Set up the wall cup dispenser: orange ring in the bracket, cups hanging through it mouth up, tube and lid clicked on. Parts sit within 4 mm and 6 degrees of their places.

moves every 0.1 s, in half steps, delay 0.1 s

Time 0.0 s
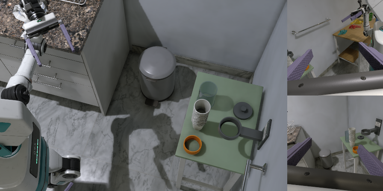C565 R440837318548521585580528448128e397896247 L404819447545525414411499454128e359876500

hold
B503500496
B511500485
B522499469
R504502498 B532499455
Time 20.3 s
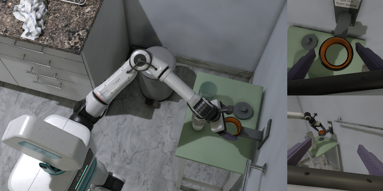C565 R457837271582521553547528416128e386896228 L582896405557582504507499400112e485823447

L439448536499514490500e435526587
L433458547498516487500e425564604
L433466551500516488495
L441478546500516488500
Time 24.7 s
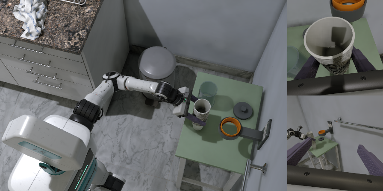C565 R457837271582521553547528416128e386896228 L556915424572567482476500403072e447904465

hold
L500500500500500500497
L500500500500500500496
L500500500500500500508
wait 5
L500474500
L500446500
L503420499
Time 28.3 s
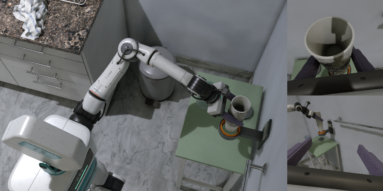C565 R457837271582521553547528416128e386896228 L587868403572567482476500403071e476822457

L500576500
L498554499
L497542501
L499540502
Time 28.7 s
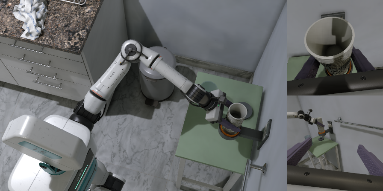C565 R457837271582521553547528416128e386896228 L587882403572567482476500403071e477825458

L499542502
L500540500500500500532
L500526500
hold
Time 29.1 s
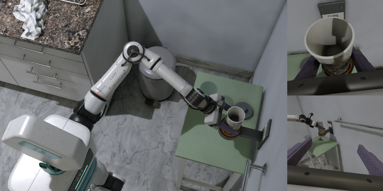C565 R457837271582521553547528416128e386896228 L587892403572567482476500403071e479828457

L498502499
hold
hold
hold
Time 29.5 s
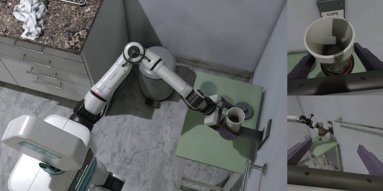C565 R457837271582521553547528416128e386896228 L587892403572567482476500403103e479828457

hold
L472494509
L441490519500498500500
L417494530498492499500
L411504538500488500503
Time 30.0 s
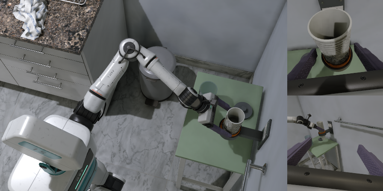C565 R457837271582521553547528416128e386896228 L578891406573567483477500403103e474830463

L431504539500486500500e455620557
L456502537501486498500e475654532
L464502537500486500500e486658508
L466502543500484500506
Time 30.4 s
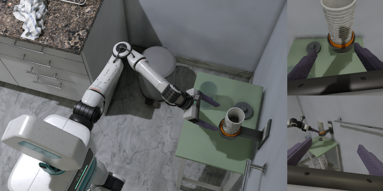C565 R457837271582521553547528416128e386896228 L564891414575566491488500401106e464865474

L470506568501480498500
L474510596501476498503
L479524611500476500500
L484536611502478501500
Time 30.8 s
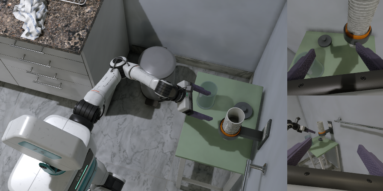C565 R457837271582521553547528416128e386896228 L558893429576565500501499400112e459883473

L488546609503480499500
L489552602501484498500
L491552587500486500500
L491544567502490501500
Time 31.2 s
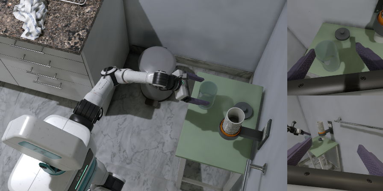C565 R457837271582521553547528416128e386896228 L555903452576564510514499401112e447898469

L495526541503494499500
hold
L501500503500498500500
L500500500
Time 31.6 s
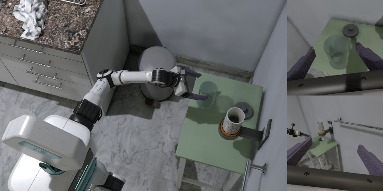C565 R457837271582521553547528416128e386896228 L554907459576564513517500401112e441902468

L500502500
L511522502e499496502
L524546502
L537570503
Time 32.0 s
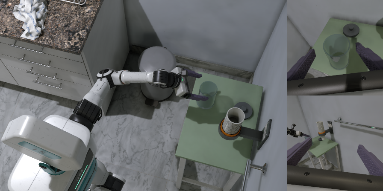C565 R457837271582521553547528416128e386896228 L556910459576564514518500402112e441902468

L545584503
L540576503
L531560502
L524548502
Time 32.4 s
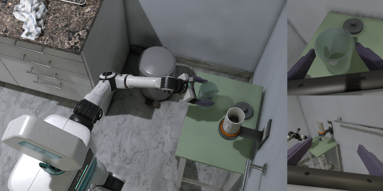C565 R457837271582521553547528416128e386896228 L565928460576564514518500402112e444905465

L520544502
L512528503
L504510500
hold
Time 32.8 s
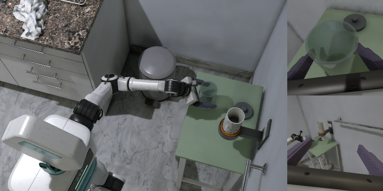C565 R457837271582521553547528416128e386896228 L568935460576564514518500402112e445906463

L500498500500500500465
hold
hold
hold
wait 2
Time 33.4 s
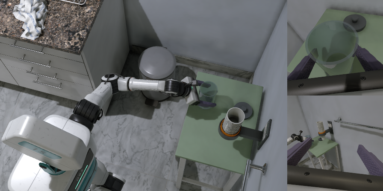C565 R457837271582521553547528416128e386896228 L568934460576564514518500402087e445906463

hold
hold
L500500500500500500492
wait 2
L501472498
L502442497500502500500
L503414490500504500500
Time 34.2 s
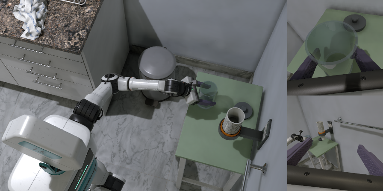C565 R457837271582521553547528416128e386896228 L568932460576564514518500402084e445906464

L504402486500506500500
L504396481500506500500
L505396480500506500500
L505398480500508500500
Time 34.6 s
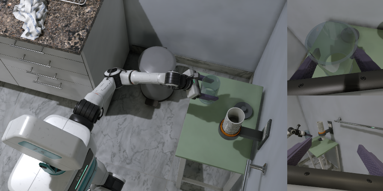C565 R457837271582521553547528416128e386896228 L569912457576564511514500401084e451898468

L506398478500508500500
L506400474500508500500
L505400471500508500500
L506402469500508500500
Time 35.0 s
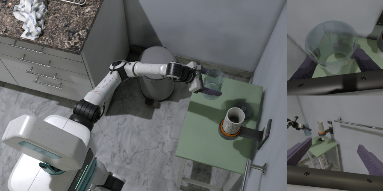C565 R457837271582521553547528416128e386896228 L570890452577564506508500400084e459886471

L507402465500510500500
L508404458500512500500
L509406452500512500500
L512412447498512499500
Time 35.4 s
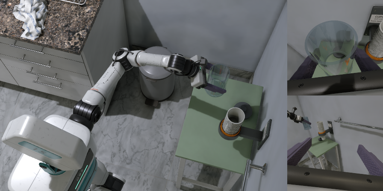C565 R457837271582521553547528416128e386896228 L572868444576565501501500400084e464864474

L514420441498512499500e497376485
L515436442500512500500e507410476
L514456448501512498500e509438477
L508476470
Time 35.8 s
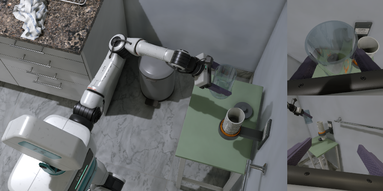C565 R457837271582521553547528416128e386896228 L575850431576565494492500400084e465834470

hold
hold
L500500500
L503498495
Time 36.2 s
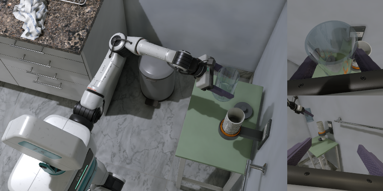C565 R457837271582521553547528416128e386896228 L576848429576564492490500401084e465833470

L513494473500504500500
L525490445500510500500
L534492418500514500500
L538498404500514500500
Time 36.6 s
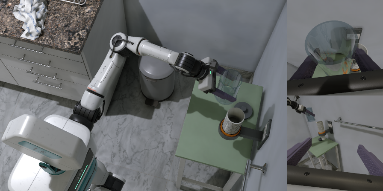C565 R457837271582521553547528416128e386896228 L579847423576564490486500401084e467827467

L537506413500514500500
L530514432498512499500
L517524463
L503536490
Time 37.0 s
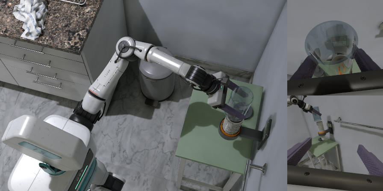C565 R457837271582521553547528416128e386896228 L587849404574565482477500403084e474819456

L499542502
L499548502
L500564500e504526514
L500580500e507534516
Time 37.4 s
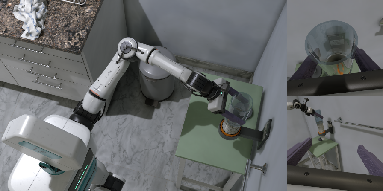C565 R457837271582521553547528416128e386896228 L587859403575564481476500403084e475823458

L498586499
L498582499
L497564501
L498544499
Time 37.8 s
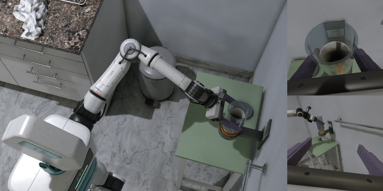C565 R457837271582521553547528416128e386896228 L587877403575564481476500403084e477828460

L498530499
L500522500
L499522502
L499528502
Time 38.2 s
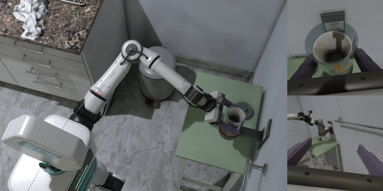C565 R457837271582521553547528416128e386896228 L587884403575564481476500403084e477830460

L500532500
L499544502
L501548503
L501544503
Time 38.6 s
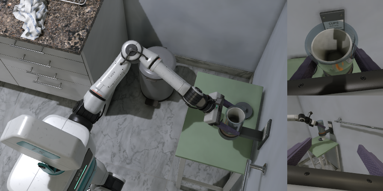C565 R456837271582521553547528416128e386896228 L587884403576563481476500403084e478830460

L498532503
L499516502
L499500502
L499488502
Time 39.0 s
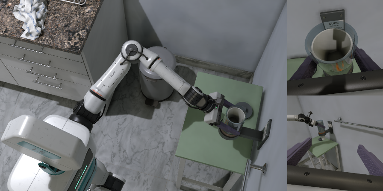C565 R457837271582521553547528416128e386896228 L587885403576563481476500403084e477830460

L499486502
L498488499
hold
hold
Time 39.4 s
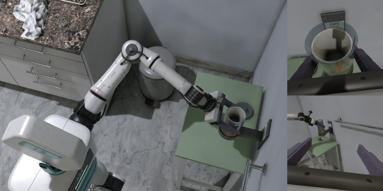C565 R457837271582521553547528416128e386896228 L587883403575564481476500403084e477829460

L498504499
L498512499500500500530
L497512501
hold
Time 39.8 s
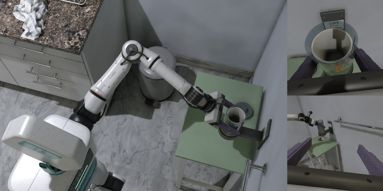C565 R457837271582521553547528416128e386896228 L587885403575564481476500403084e477829460

hold
hold
hold
hold
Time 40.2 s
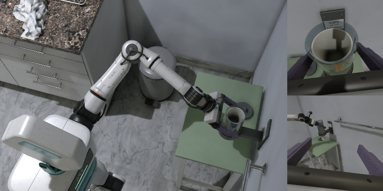C565 R457837271582521553547528416128e386896228 L587885403575564481476500403114e477830460

hold
L475496506
L447492515
L424494527500500500500
L416502537
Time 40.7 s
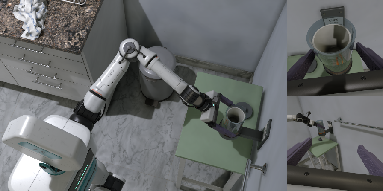C565 R457837271582521553547528416128e386896228 L581884404575564481476500403114e473833465

L423512541500498500500
L434520542e464684523
L449532551501496498500e457664503
L462546573501494498500e444636493
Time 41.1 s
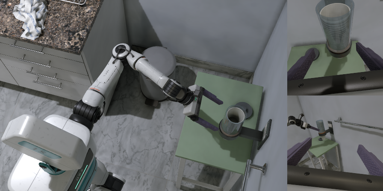C565 R457837271582521553547528416128e386896228 L565885412575563481477499403114e463865475

L486556580501492498490
L515564578501492498500
L540564570501494498477
L555560560501496498500
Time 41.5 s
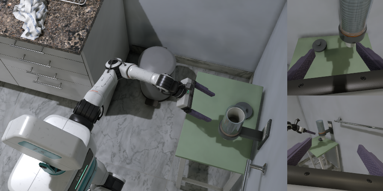C565 R457837271582521553547528416128e386896228 L563898430577562485482500402100e451890473

L566558550501494498489
L573554542499494497500
L579552535499496497489
L582550530499496497500
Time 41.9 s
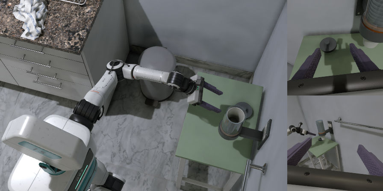C565 R457837271582521553547528416128e386896228 L575909439578561488485500401080e454889472

L584548526499494497493
L586548520499494497500
L580542510499496497500
L568534498499496497500
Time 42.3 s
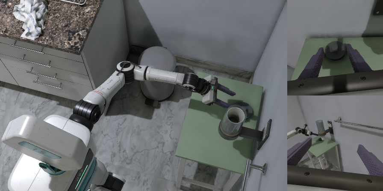C565 R457837271582521553547528416128e386896228 L594921445580560490488500401062e466887467

L544520496
L520508498501498498500
hold
hold
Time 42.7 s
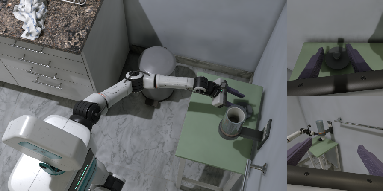C565 R457837271582521553547528416128e386896228 L604926445580559492490500401062e475891458

hold
L510520499
L521542496
L524552495
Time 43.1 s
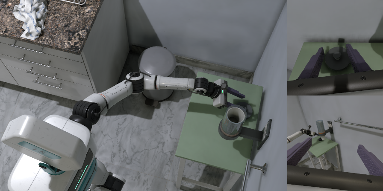C565 R457837271582521553547528416128e386896228 L605929445581559492490500401062e475892457

L520550498
L513546498
L505538499
L502522501
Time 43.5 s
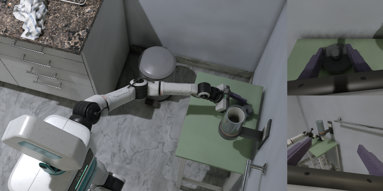C565 R457837271582521553547528416128e386896228 L609939444580559491490500401062e479896451

hold
hold
L498498499500500500460
L500500500500500500460
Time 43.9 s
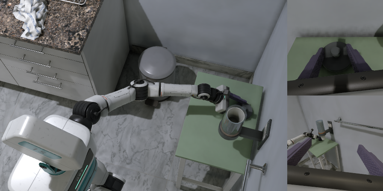C565 R457837271582521553547528416128e386896228 L609941444581559492490500401062e479896450

L500500500500500500460
L500500500500500500467
hold
hold
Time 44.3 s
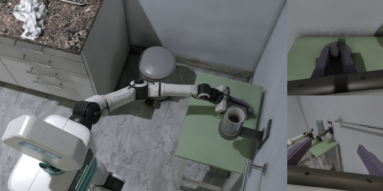C565 R457837271582521553547528416128e386896228 L609941444581559492490500401026e479896450

hold
L500500500500500500492
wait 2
L498470499
L495436497
L487410495500502500500
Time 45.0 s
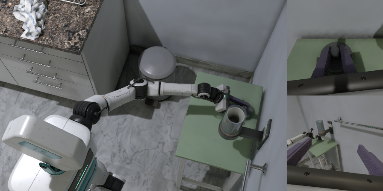C565 R457837271582521553547528416128e386896228 L609937444581558492490500401026e479896451

L480400491500504500500e489474531
L477396491e490470529
L479396492500504500500
L478394494
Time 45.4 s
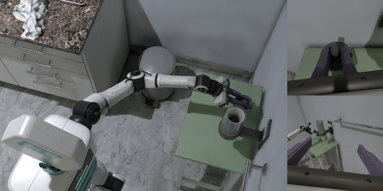C565 R457837271582521553547528416128e386896228 L604912442581558490488500401026e476887459

L478394494499504502500
L478394494499504502500
L479394492500504500500
L477396491500504500500
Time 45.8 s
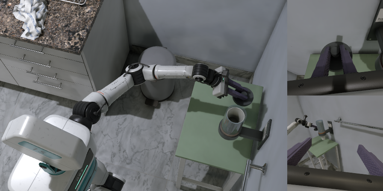C565 R457837271582521553547528416128e386896228 L599892441580559488486500401026e477880462

L475398492500504500500
L472398488500504500500
L471398483498504499500
L465402473498506499500
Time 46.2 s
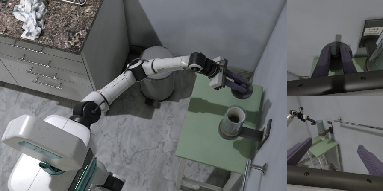C565 R457837271582521553547528416128e386896228 L593866438580559486482500402026e480871462

L459412462500506500500
L454434443500506500500
L450460427500506500500e515496486
L456488428500506500500e508508491
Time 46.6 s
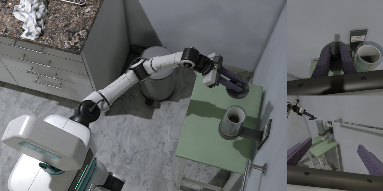C565 R457837271582521553547528416128e386896228 L584852429579559483479500402026e483867460

L467506441
L482510467
hold
hold
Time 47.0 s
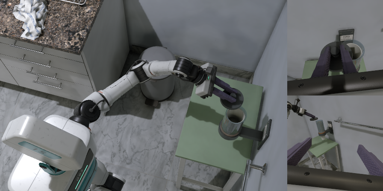C565 R457837271582521553547528416128e386896228 L578852418579558481477500403026e484869459

L502500501500502500500
hold
hold
L506500478
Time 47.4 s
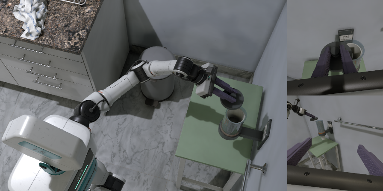C565 R457837271582521553547528416128e386896228 L579852418579559480476500403026e484869459

L513500454
L516502440
L514502444
L510504459
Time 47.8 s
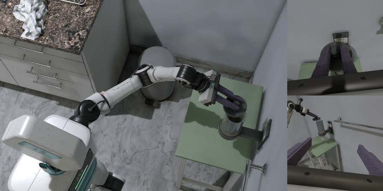C565 R457837271582521553547528416128e386896228 L581852409579559481476500403026e489869454

L507508476
L503514490
L501520498
L499522502
